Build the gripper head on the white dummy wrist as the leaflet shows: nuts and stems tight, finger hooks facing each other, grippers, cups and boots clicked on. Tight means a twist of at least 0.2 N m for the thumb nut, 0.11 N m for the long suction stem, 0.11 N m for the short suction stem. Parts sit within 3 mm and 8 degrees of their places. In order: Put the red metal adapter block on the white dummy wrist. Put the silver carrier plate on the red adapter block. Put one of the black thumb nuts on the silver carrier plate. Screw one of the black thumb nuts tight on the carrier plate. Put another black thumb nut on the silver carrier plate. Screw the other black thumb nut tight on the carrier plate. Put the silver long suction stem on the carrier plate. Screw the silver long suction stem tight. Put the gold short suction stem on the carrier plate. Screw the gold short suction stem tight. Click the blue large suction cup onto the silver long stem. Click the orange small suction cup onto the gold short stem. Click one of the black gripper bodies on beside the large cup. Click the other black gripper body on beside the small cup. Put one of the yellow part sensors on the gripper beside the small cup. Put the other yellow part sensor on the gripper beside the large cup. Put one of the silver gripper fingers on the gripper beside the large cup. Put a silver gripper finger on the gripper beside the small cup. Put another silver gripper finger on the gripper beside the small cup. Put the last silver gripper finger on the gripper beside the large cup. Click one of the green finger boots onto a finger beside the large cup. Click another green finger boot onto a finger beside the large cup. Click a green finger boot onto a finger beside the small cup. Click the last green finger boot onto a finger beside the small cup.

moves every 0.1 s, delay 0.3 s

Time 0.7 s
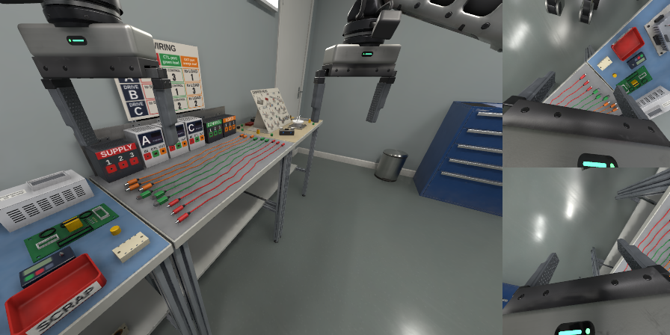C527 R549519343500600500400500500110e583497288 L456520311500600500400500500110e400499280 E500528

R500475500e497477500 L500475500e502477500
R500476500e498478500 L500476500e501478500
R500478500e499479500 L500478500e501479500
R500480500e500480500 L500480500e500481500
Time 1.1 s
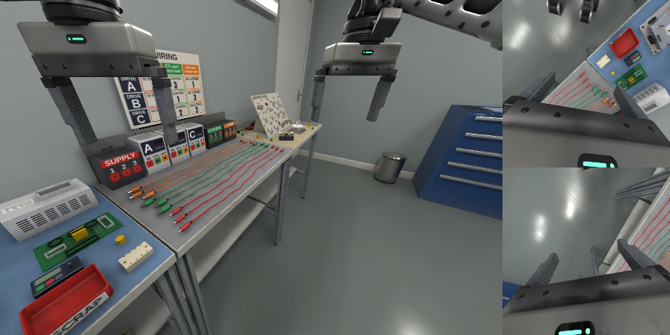C527 R548518343500600500400500500110e583498288 L456519311500600500400500500110e400499280 E500528

R500480500e500480500 L500481500e500481500
R500481500e501480500 L500481500e500481500
R500482500e501481500 L500482500e499481500
R500481500e501481500 L500481500e500480500
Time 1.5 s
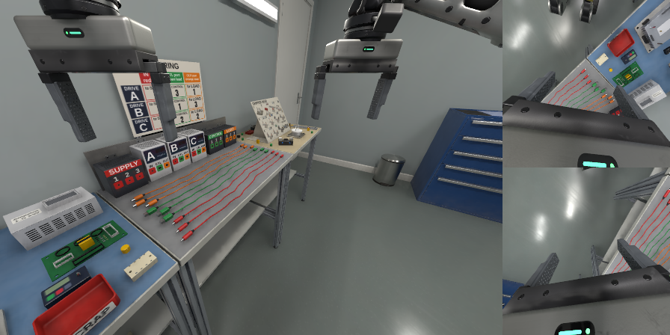C527 R549518343500600500400500500110e582497288 L456518311500600500400500500110e400499280 E500528

R500479500e500480500 L500479500e500479500
R500480500e500480500 L500480500e500479500
R500481500e500480500 L500480500e500480500
R500481500e500480500 L500480500e500480500
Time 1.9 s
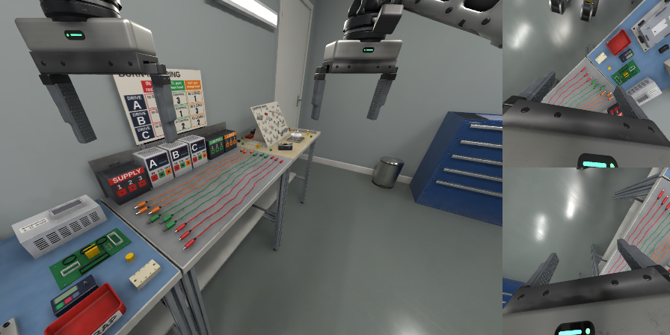C527 R548518343500600500400500500110e582497288 L456519311500600500400500500110e400499280 E500528

R500480500e500480500 L500481500e500480500
R500480500e500480500 L500481500e500480500
R500480500e500480500 L500480500e500481500
R500481500e500481500 L500480500e500481501
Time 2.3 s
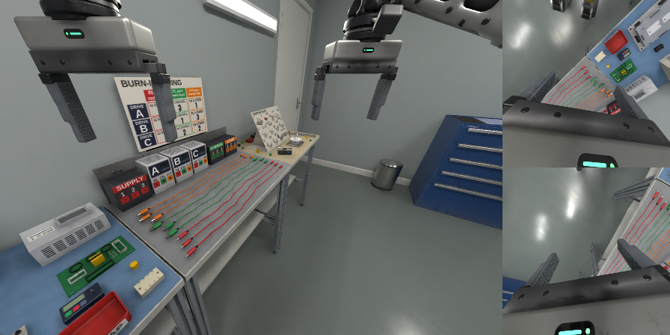C527 R548518343500600500400500500110e582497288 L456519311500600500400500500110e400499280 E500528

R500481500e500481500 L500481500e500481500
R500483500e501482500 L500483500e499481500
R500486500e504483500 L500487500e498483500
R500492500e503489500 L500493500e498489500
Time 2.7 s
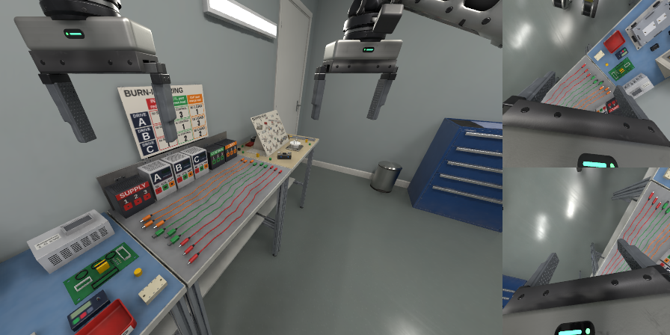C527 R548518343500600500400500500110e582497288 L456519311500600500400500500110e400499280 E500528

hold
L500499500
hold
R500499500
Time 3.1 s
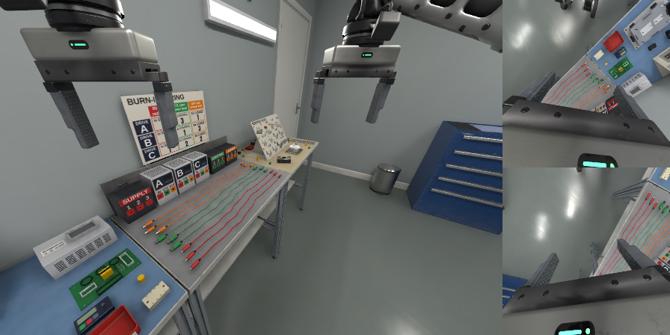C527 R548520343500600500400500500110e583497288 L456521311500600500400500500110e399499280 E500528

hold
E500506
E500526
E501554
E501574
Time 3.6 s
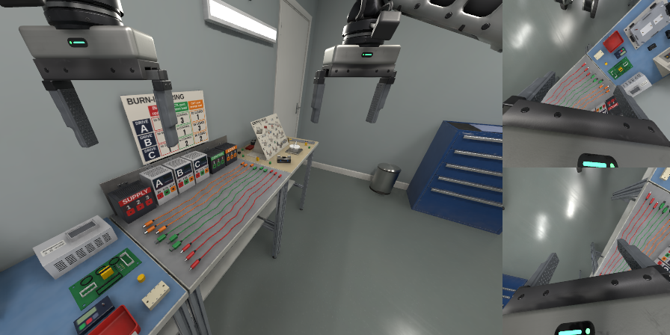C527 R549519343500600500400500500110e583497288 L456520311500600500400500500110e399499280 E500528

E501574
E501553
hold
hold
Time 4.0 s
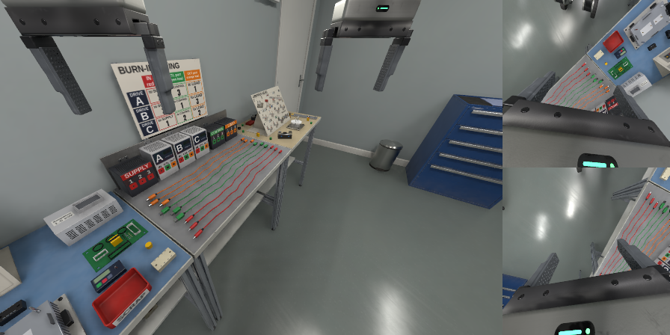C538 R549516344500600500400500501110e583493290 L456517312500600500400500501110e400495282 E500538

hold
hold
hold
hold
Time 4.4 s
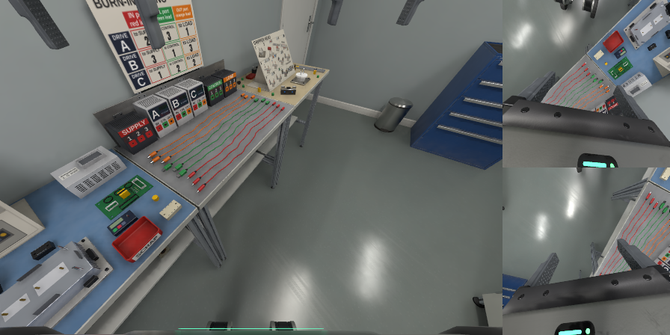C548 R549513346500600500400500501110e584490291 L456513315500600500400500501110e400492284 E500549

hold
B502500494
B504500482
B508500468
R502500500 L502500501 B511500455
R502500500 B514499444
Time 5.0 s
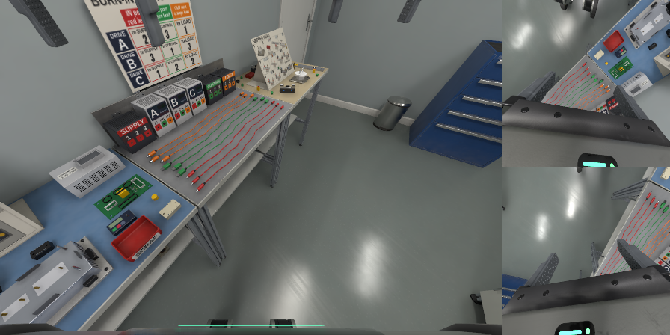C548 R549512346500600500400500501110e583490292 L456513315500600500400500501110e400492283 E500549

B515499436
B517499430
R501500500 B518499427
B518499427
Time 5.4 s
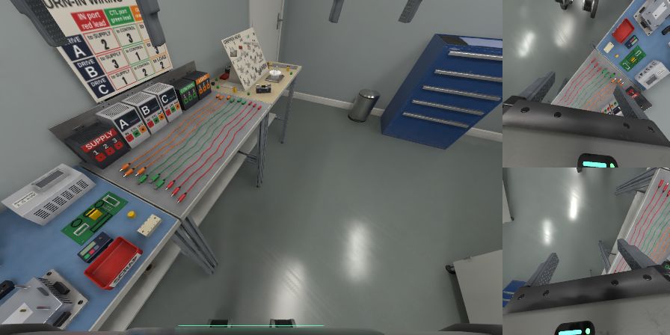C548 R550512346500600500400500501110e582490292 L456513315500600500400500501110e399492281 E500549

B517499429
B516499433
B514499441
L500500500 B512499451
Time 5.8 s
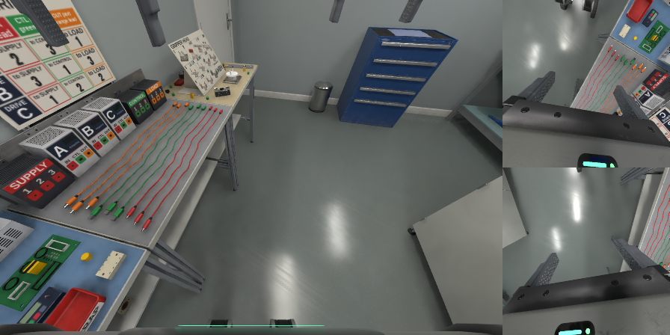C548 R550513346500600500400500501110e582490292 L456513315500600500400500501110e398492280 E500549

B509499463
R499500499 B506500476
R498500500 L499500499 B502500490
L498500499 B503500498
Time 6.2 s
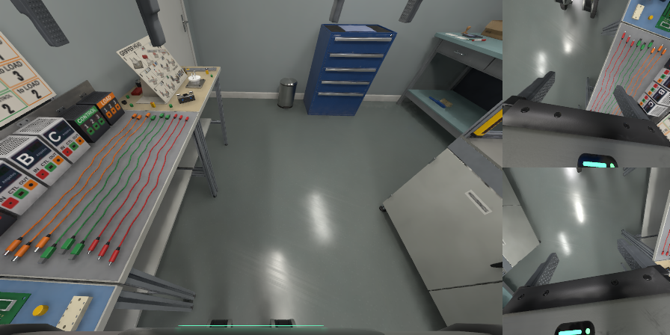C548 R550513346500600500400500501110e583490292 L456513315500600500400500501110e399492282 E500549

B508500501
B515500500
R500501502 B522500500
B528500500
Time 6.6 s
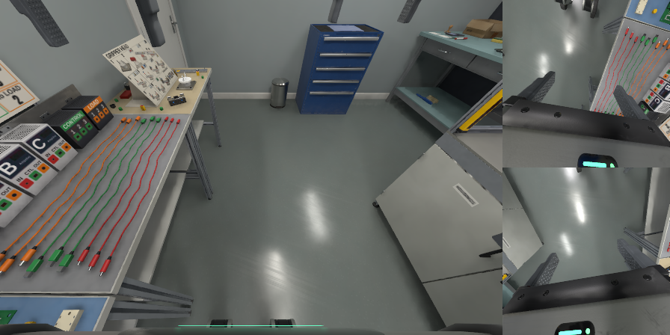C548 R549512346500600500400500501110e584490291 L456513315500600500400500501110e400492284 E500549

B534500500
B539500500
B544500500
B549500500
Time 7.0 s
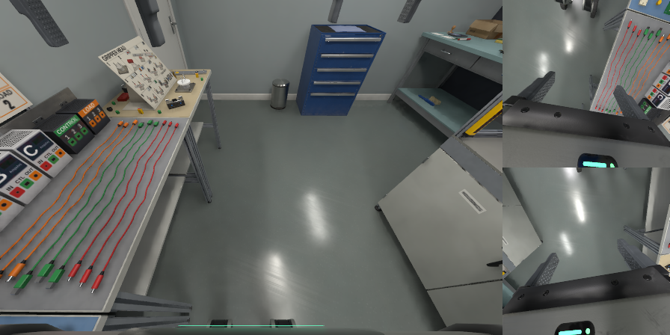C548 R549512346500600500400500501110e584490290 L456513315500600500400500501110e400492282 E500549

B554500500
B559500500
B562500500
B565500500
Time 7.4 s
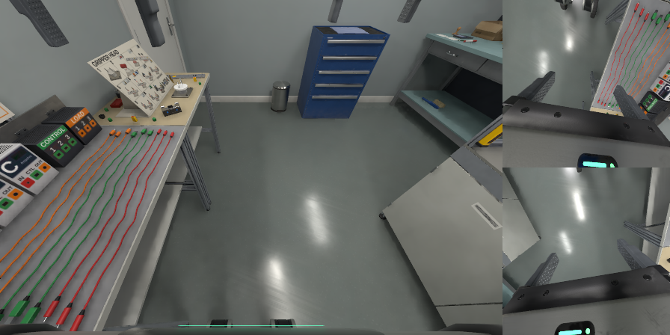C548 R549512346500600500400500501110e584490289 L456513315500600500400500501110e400492281 E500549

B568500500
B570500500
B571500500
B572500500
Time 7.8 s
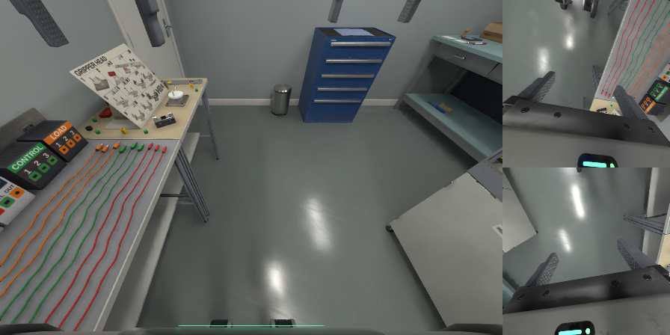C548 R549512346500600500400500501110e584490288 L456513315500600500400500501110e400492281 E500549

B573500500
B573500500
B572500500
B571500500
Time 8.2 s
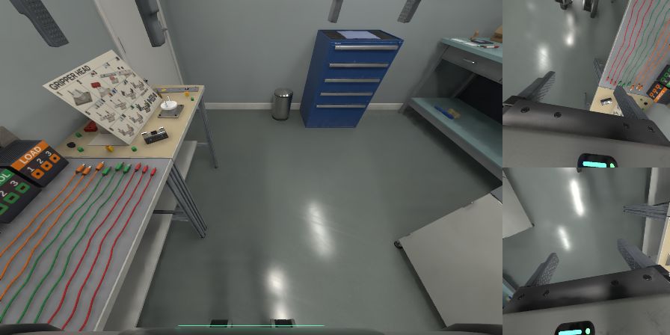C548 R549512346500600500400500501110e584490287 L456513315500600500400500501110e400492280 E500549

B569500500
B567500500
B564500500
B560500500
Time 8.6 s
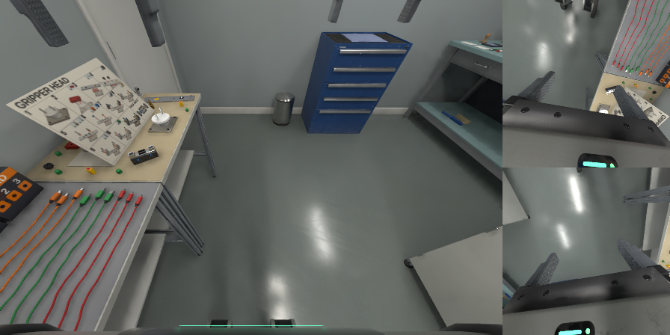C548 R549512346500600500400500501110e584490288 L456513315500600500400500501110e400492280 E500549

B556500500
B551500500
B547500500
B542500500
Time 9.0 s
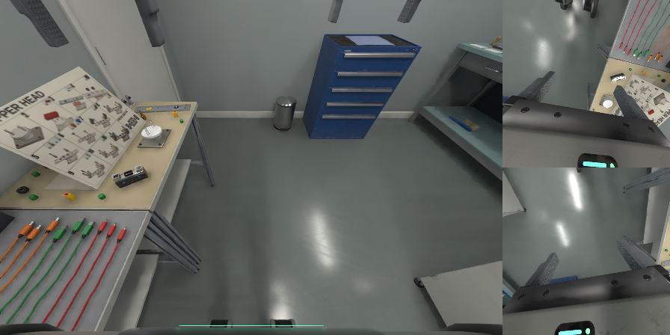C548 R549513346500600500400500501110e584490288 L456514315500600500400500501110e400492281 E500549

B536500500
B530500500
B524500500
B518500500
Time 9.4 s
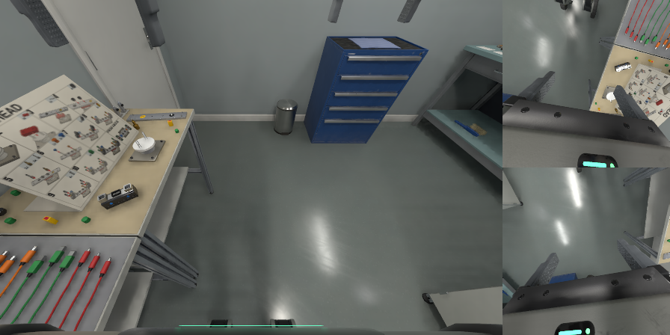C548 R549513346500600500400500501110e584490289 L456514315500600500400500501110e400492282 E500549

B512500500
hold
hold
hold
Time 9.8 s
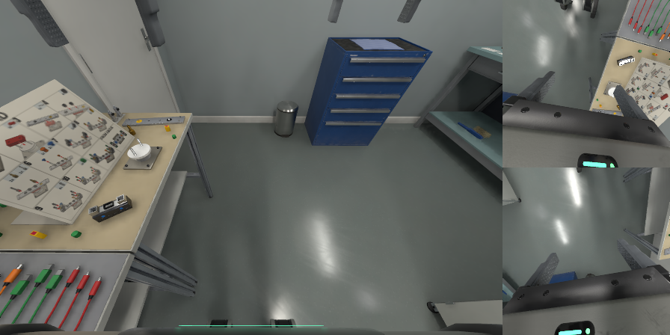C548 R549513346500600500400500501110e584490290 L456514315500600500400500501110e400492283 E500549

hold
hold
hold
hold
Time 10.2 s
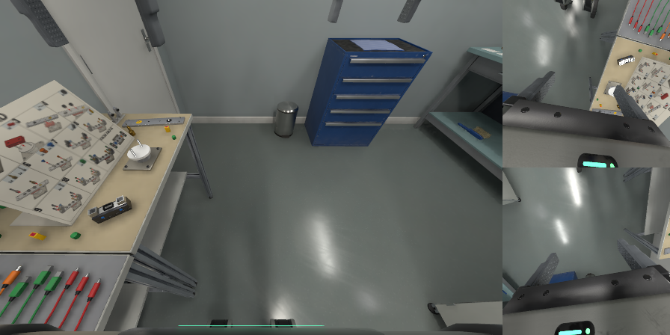C548 R549512346500600500400500501110e584490292 L456513315500600500400500501110e400492284 E500549

hold
B505500500
B514500500
B526500500
B538500500
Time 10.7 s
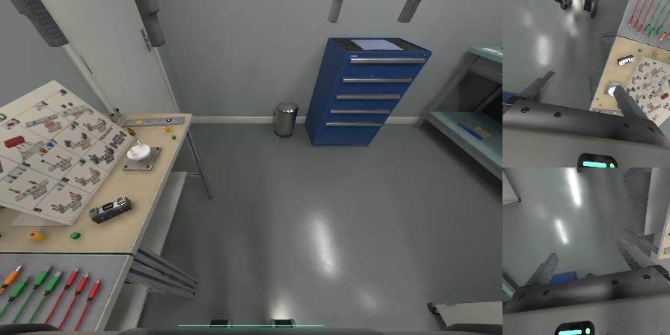C548 R549512346500600500400500501110e584490291 L456513315500600500400500501110e400492284 E500549

B548500500
B556500500
B561500500
B564500500
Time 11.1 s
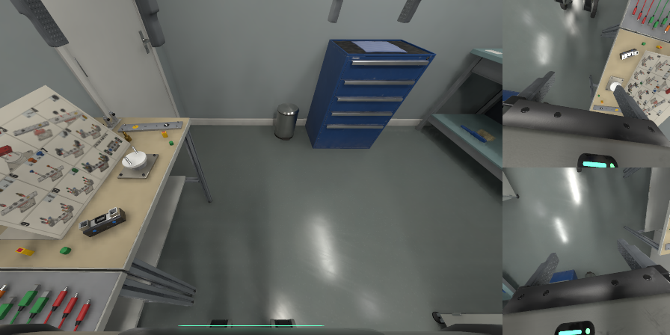C548 R549512346500600500400500501110e584490289 L456513315500600500400500501110e400492282 E500549

B564500500
B563500499
B559500499
B553500500
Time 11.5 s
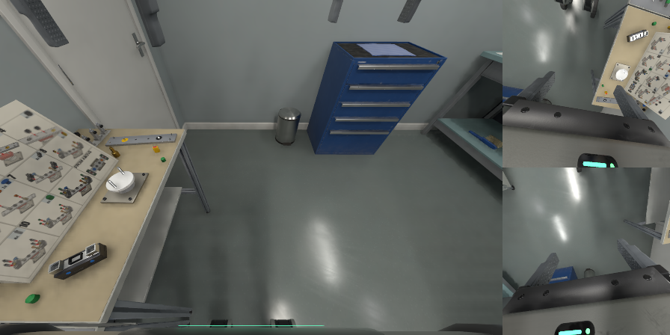C548 R549512346500600500400500501110e584490288 L456513315500600500400500501110e400492280 E500549

B545500500
B535500500
B524500500
B512500500
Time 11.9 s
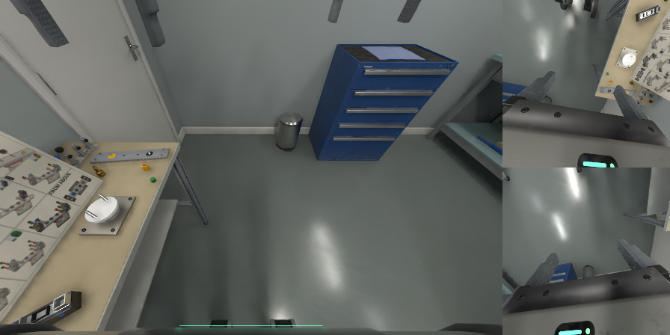C548 R549513346500600500400500501110e584490288 L456514315500600500400500501110e400492281 E500549

B505500503
B506500512
B513500525
B521501538
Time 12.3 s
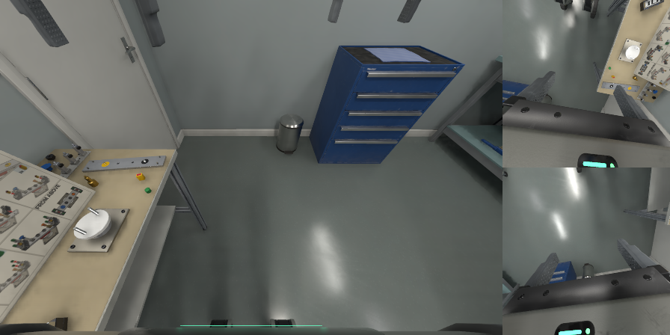C548 R549513346500600500400500501110e584490291 L456514315500600500400500501110e400492284 E500549

R498501503 B528501548
L498501501 B534502557
B538502565
R499501501 L499500500 B540502571
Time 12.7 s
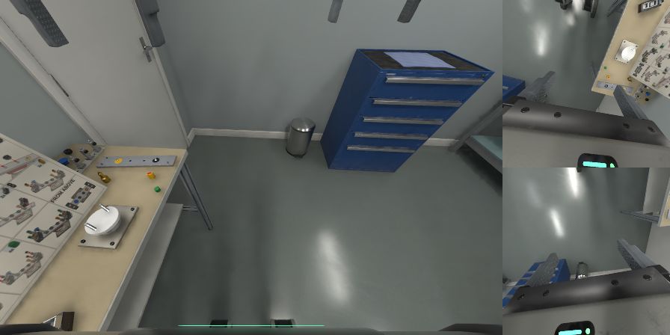C548 R549512346500600500400500501110e585490288 L456513315500600500400500501110e401492284 E500549

B542503575
R499500500 B543503577
B543503576
B541503573
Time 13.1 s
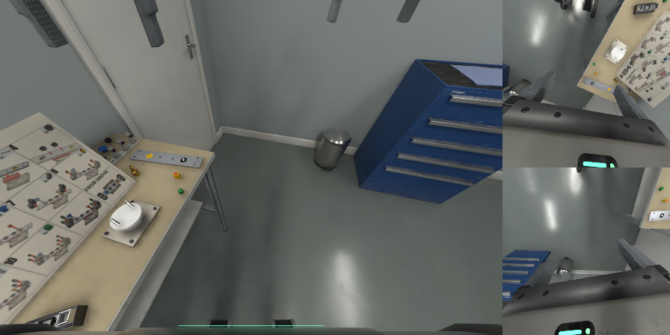C548 R549513346500600500400500501110e585490287 L456513315500600500400500501110e401492284 E500549

B538503568
B535502562
B530502554
B524501544
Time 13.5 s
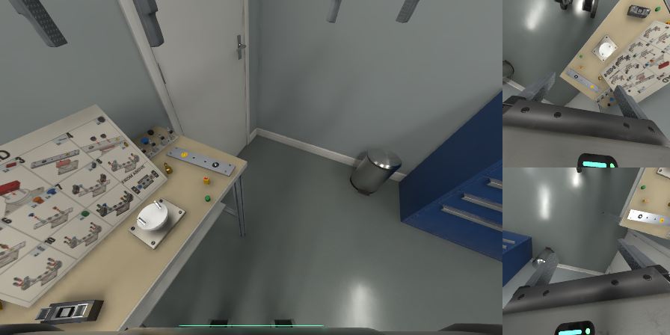C548 R549513346500600500400500501110e585490287 L456513315500600500400500501110e401492284 E500549

R501499499 B518500532
R502499498 B512500520
hold
L501500500 B509500491
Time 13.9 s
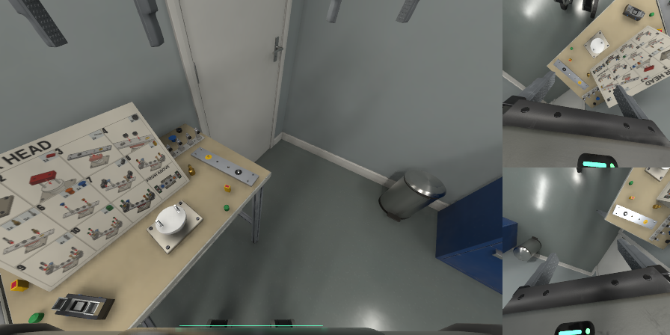C548 R549513346500600500400500501110e584490289 L456514315500600500400500501110e401492284 E500549

B521499472
R502501502 L502501503 B536499455
R503504505 L503502506 B546498445
R502502502 B549497441
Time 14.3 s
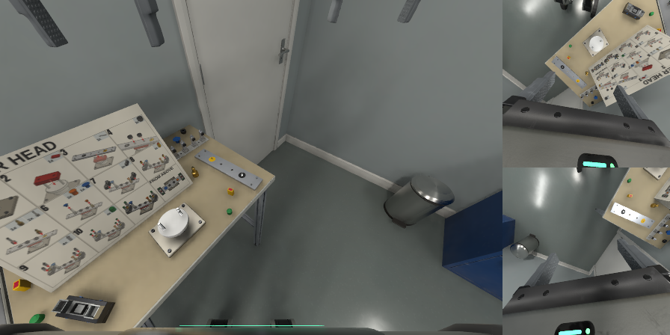C548 R549512346500600500400500501110e583490292 L456513315500600501400500501110e399492283 E500549

B546497444
B537498453
B524500469
R498499498 B509500488
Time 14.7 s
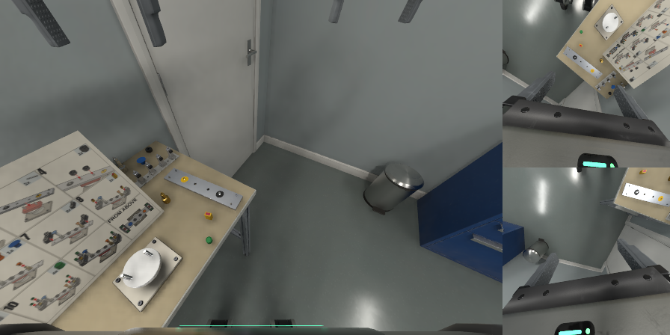C548 R550513346500600500400500501110e583490290 L456514315500600500400500501110e399492279 E500549

R497498497 L497499496
hold
hold
hold
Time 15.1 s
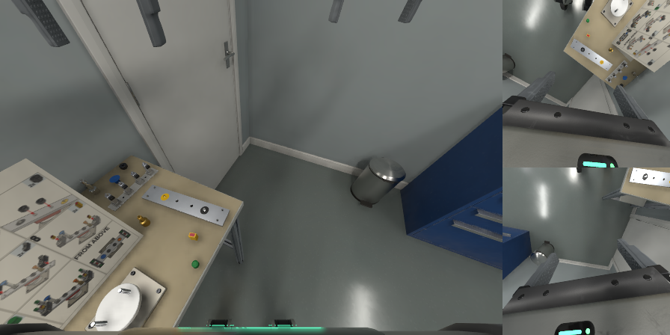C548 R549513346500600500400500501110e584490291 L456514315500600500400500501110e400492284 E500549

hold
hold
hold
hold
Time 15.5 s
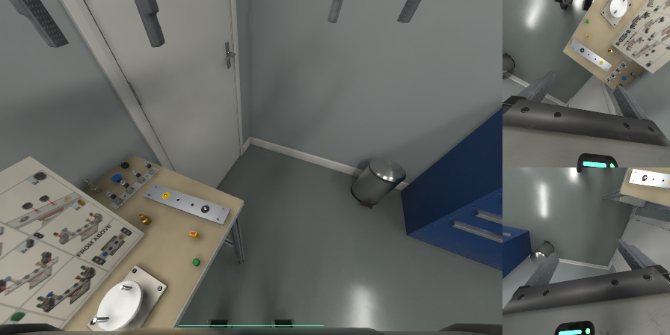C548 R549513346500600500400500501110e584490291 L456514315500600500400500501110e400492284 E500549

L500516500e494501495
L500533500e490501491
L499544500e487506492
L500549500500500500461e488512497
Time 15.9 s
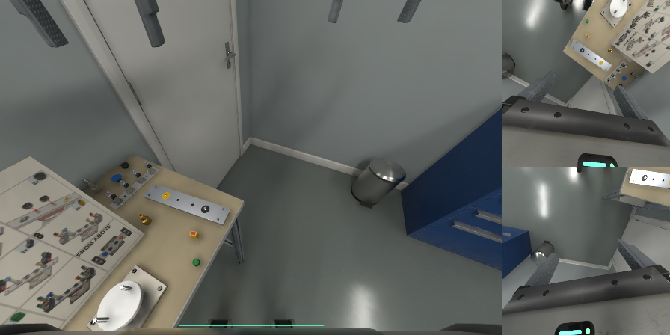C548 R549513346500600500400500501110e584490291 L456514315500600500400500501110e400492284 E500549

L500552500
L500553500
L500552500
L500552500e493519504
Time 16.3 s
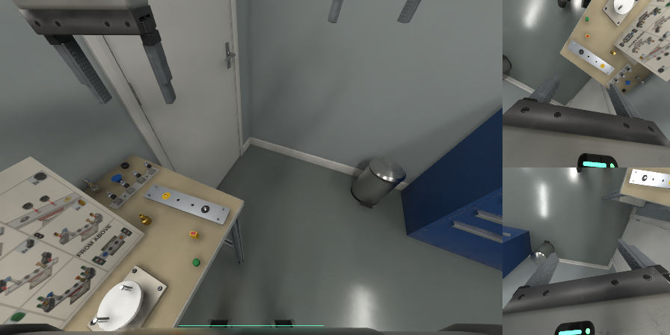C548 R549513346500600500400500501110e584490291 L456534315500600500400500501075e395495282 E500549

L500552500e495518504
L500552500e496519505
L500552500e498519506
L500551500
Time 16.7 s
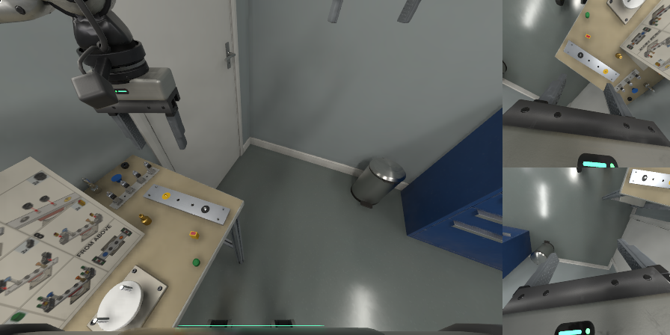C548 R549513346500600500400500501110e584490291 L456557315500600500400500501071e391504284 E500549

L500550500
L500546500
L500537500
L500526500
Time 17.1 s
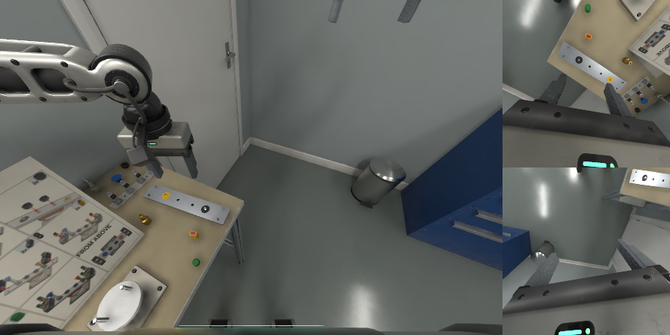C548 R549512346500600500400500501110e584490291 L456580315500600500400500501071e391512286 E500549

L500514500
hold
hold
hold
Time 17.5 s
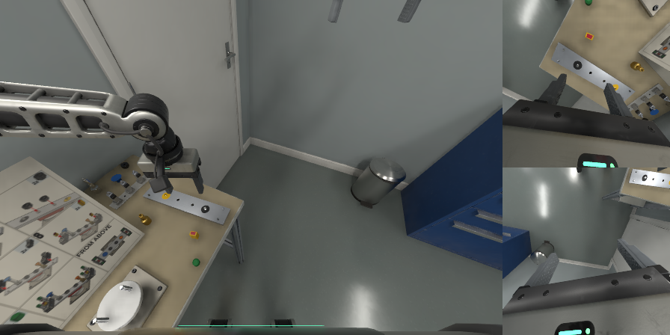C548 R549512346500600500400500501110e584490291 L456594315500600500400500501071e392520289 E500549

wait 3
L490487495
L480474491
L473465488
L469461486e476489464
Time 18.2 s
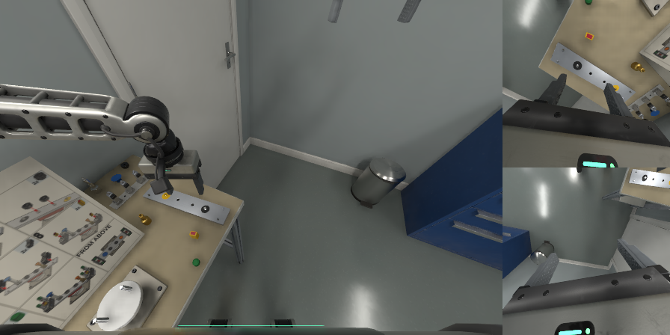C548 R549512346500600500400500501110e584490291 L456595315500600500400500501071e391520289 E500549

L468459485e477491461
L468459485e479496461
L467459485
L467459485499498500500
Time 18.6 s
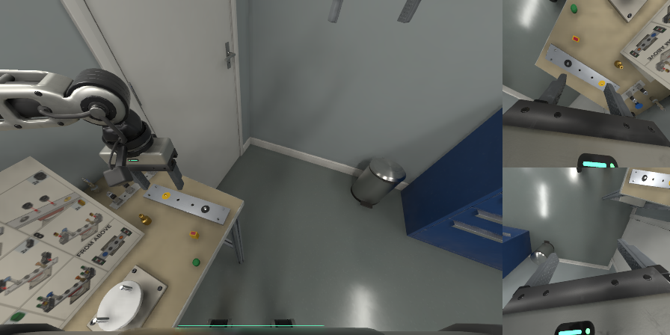C548 R549512346500600500400500501110e584490291 L445581310500600501400500501071e382516277 E500549

L465463485500489500500
L463467484501478501500
L462475484501472501500
L464482485501472501500
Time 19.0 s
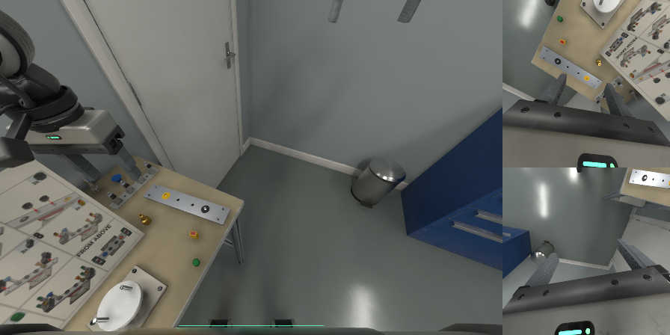C548 R549512346500600500400500501110e584490291 L431563304501600500400501500071e374516260 E500549

L473490489500479501500
L484496494500487501500
L490498496500491501500
L491498496500492501500
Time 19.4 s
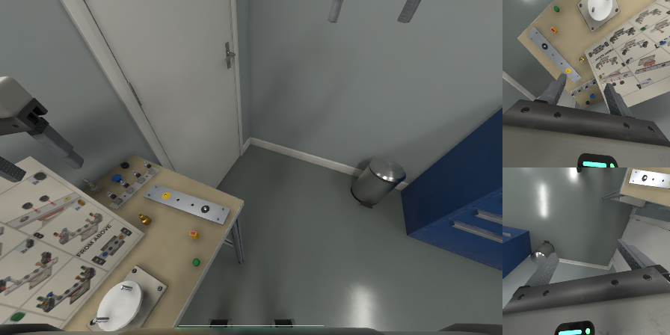C548 R549512346500600500400500501110e584490291 L415551297500600503407501464071e369523246 E500549

L491498496500492501500
L491498496500492500500
L490498496501492500500
L491499497501492500500
